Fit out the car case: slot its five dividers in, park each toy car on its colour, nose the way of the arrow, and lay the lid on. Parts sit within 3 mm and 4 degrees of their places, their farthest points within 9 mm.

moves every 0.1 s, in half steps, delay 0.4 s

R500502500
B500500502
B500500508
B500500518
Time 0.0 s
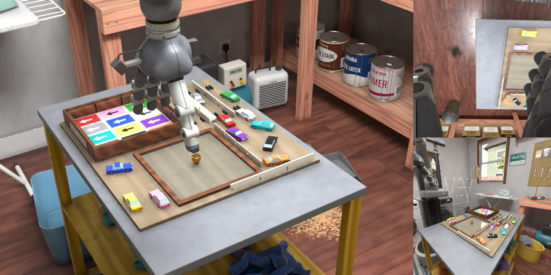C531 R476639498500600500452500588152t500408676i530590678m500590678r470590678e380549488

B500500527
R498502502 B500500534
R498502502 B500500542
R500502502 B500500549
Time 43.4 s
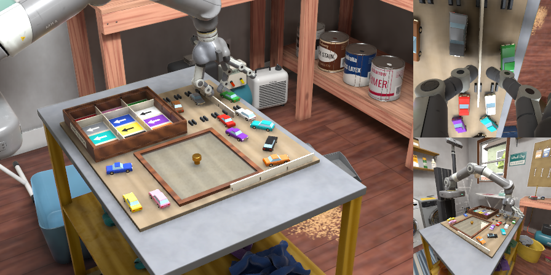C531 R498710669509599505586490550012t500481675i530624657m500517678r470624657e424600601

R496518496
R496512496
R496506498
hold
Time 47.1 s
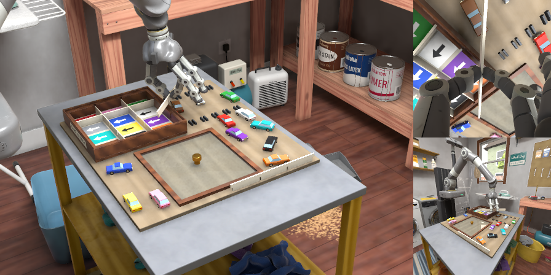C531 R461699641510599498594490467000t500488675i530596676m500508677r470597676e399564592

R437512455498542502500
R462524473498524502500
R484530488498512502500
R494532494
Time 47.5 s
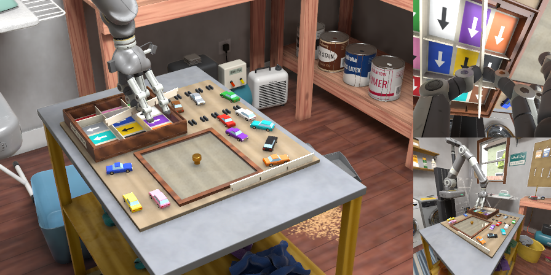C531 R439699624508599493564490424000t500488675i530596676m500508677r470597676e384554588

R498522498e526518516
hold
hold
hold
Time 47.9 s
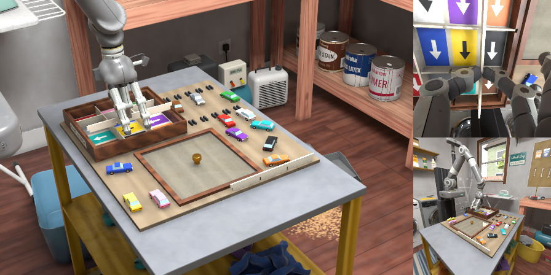C531 R432703619505599491550490414000t500488675i530596676m500508677r470597676e380553588

hold
hold
R496510500500500496500
R496518500498500494500
R496520500
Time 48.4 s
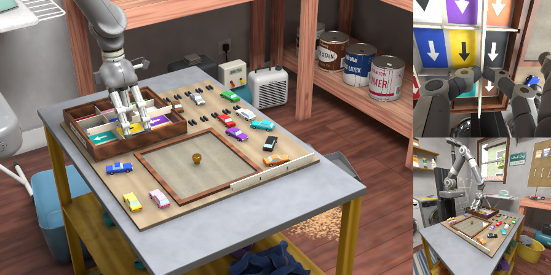C531 R432705619505599491550489414000t500488675i530596676m500508677r470597676e382554590

R498514498
R500512498502498500500
R500510498
R498510498500500500500
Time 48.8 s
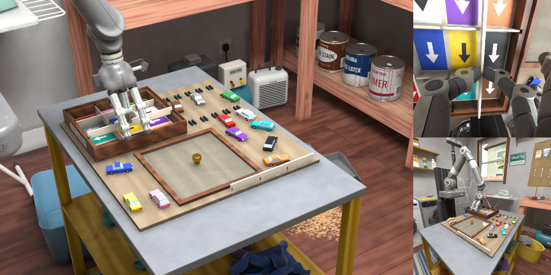C531 R431708619508599490550488414000t500488675i530596676m500508677r470597676e381555592

R496508498500504500500
R496512498500502498500
R498516498
R498522498
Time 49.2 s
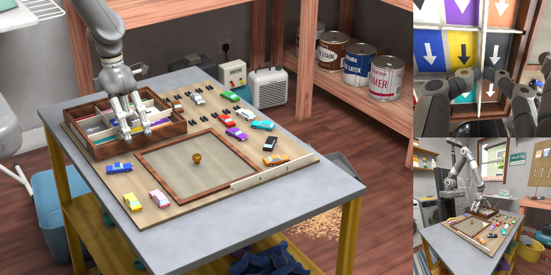C531 R432710619507599491550488414000t500488675i530596676m500508677r470597676e383556593

R498522498
R498518498
R498514498
hold
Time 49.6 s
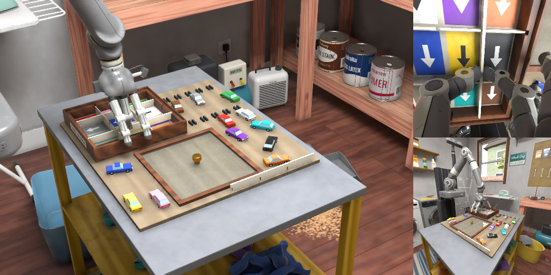C531 R431712619508599490549488414000t500488675i530596676m500508677r470597676e383557595

hold
hold
R498508498t500512495i500499500m500479490
R498504498t500504498m500493497
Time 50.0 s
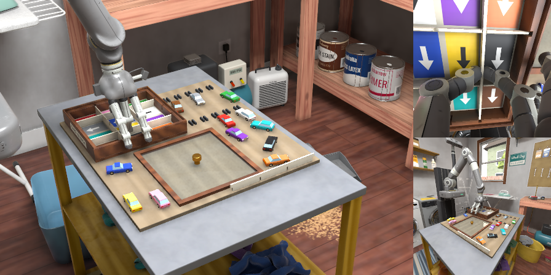C531 R431714619508599491550488414000t500488674i530596676m500509677r470597676e384559596

Rt500499500i500501500m500501500
Rt500498500i500501500m500502500
Rt500497500m500503500
Rt500497500m500503500
Rt500497500
Rt500497500
hold
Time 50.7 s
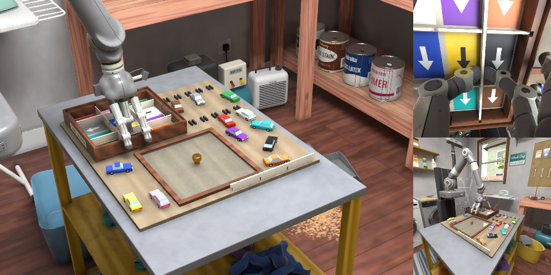C531 R431715619508599490550488414001t500487674i530597676m500511678r470597676e384559596

hold
R498484498
R500466498
R504448496t500500501i500513493m500502500r500512493
R512444490t500499501i500517490m500503500r500519488
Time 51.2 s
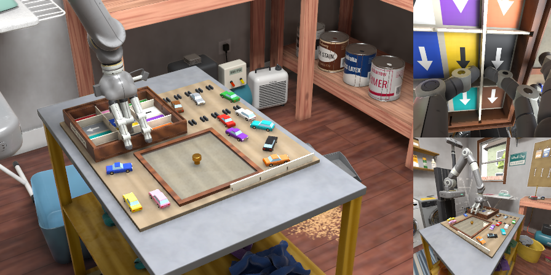C531 R431715619508599490550488414007t500483674i530596676m500514678r470597676e384559596

R538456479500500502500i500516490r500520487
R567474465t500499501i500513491r500515489
R595490452i500513490r500510492
R611500444i500510492r500507494
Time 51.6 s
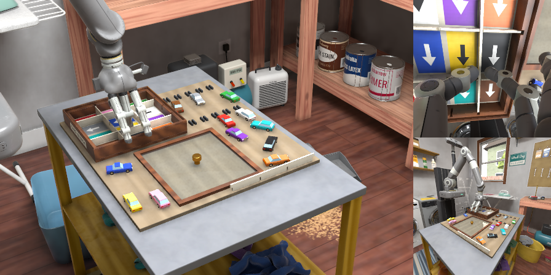C531 R432708618508599491549488414008t500482674i530598675m500514678r470599675e381555592

R619502440
R619502438500500500500i500503497
R619500438e584542479
R619500440
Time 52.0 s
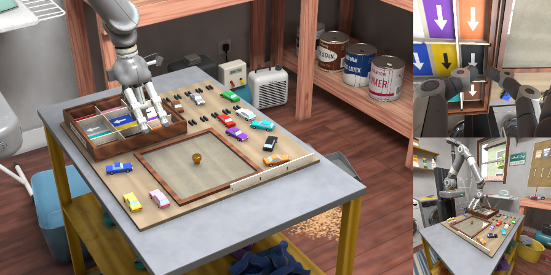C531 R446701612507599491550488414012t500481676i530618663m500517678r470620661e386553586

R619500438500500500500i500503497
R617500440
R619500440
R619502438
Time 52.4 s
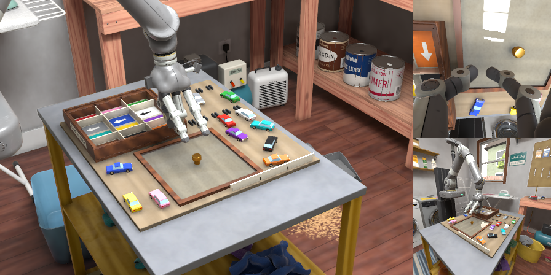C531 R472701599506599491550489414012t500481676i530623659m500517678r470624657e401560581

R619502438
R617500440502500498500
R605502446
R589506454500500498500
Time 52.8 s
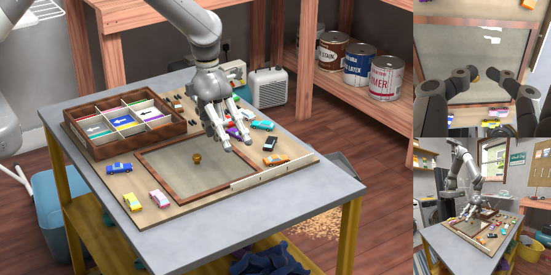C531 R499701586505599490550489414012t500481676i530622660m500517678r470624657e417570575

R559522471
R530538485
R510542492500500498500
R502536498
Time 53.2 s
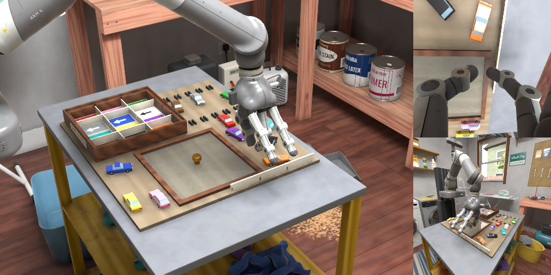C531 R525701573505599491550490414012t500481676i530622660m500517678r470624657e432585569

R496522500
hold
hold
hold
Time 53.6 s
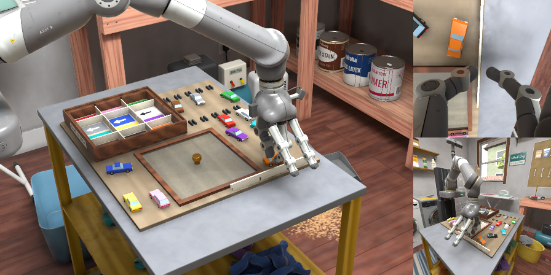C531 R534707568505599491550490414012t500481676i530622660m500517678r470624657e439597566

hold
hold
R496510500
R498520498
